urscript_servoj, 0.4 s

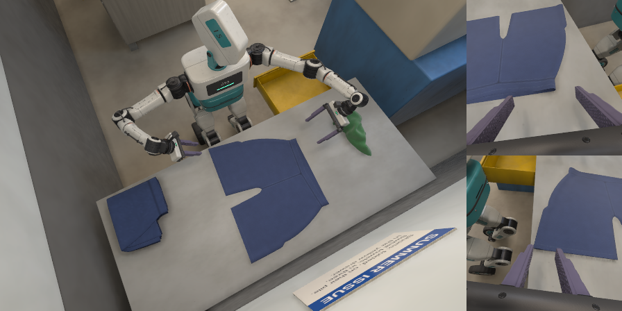R joints 96 81 -72 106 131 -89 -52, 388 -275 931, 6 64 -76, 100 -9 0, 44. L joints 99 41 -74 38 119 -110 -85, 561 307 930, -6 -64 -77, -100 9 0, 122. Torso joints 173. Base. Camera 901 -286 2154, -31 12 -94, 43 90 -2
servoj([1.6725, 1.4150, -1.2548, 1.8436, 2.2872, -1.5528, -0.9101]) # right
rq_move(167) # right
servoj([1.7207, 0.7211, -1.2959, 0.6697, 2.0761, -1.9171, -1.4840]) # left
rq_move(11) # left
set_torso([0.173])
set_base([0.000, 0.000, 0.0000])

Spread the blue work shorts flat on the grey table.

servoj([1.6777, 1.3982, -1.3628, 1.9344, 2.2499, -1.4101, -0.8895]) # right
servoj([1.6219, 0.7889, -1.2699, 0.9128, 2.1036, -1.7845, -1.3719]) # left
rq_move(128) # left
set_base([0.000, 0.000, -0.0004])
